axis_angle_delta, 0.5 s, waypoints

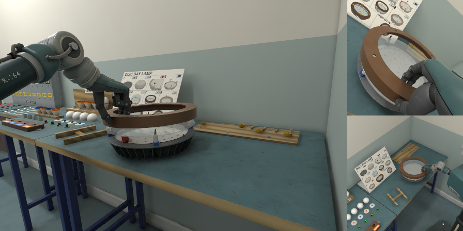R 484 -17 131, 17 10 -98, 95 25 19, 28, tips 15 25 124, 23 69 126, 6 67 125, -10 43 56, -22 42 51. Base. Camera 269 -568 249, 60 78 -21, 79 -62 -5

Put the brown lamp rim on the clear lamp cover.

position: 0.0 0.0 -0.8; rotation: 0.87 0.49 0.00 2.1; gripper: 1.3; thumb: 0.4 2.3 -0.7; index: -0.1 -1.4 -0.4; middle: 0.0 -1.1 -0.4; ring: 0.0 0.0 0.0; little: 0.0 0.0 0.0
base: 0.0 0.0 0.0
